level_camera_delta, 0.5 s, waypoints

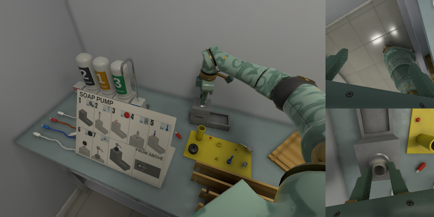R 189 502 554, 1 100 0, -14 0 -99, 31. L -556 294 112, 0 100 0, 87 0 49, 110. Base. Camera 655, 0 72 70, 100 0 0

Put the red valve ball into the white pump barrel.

R512476462500487500496 L500500500 B500500500
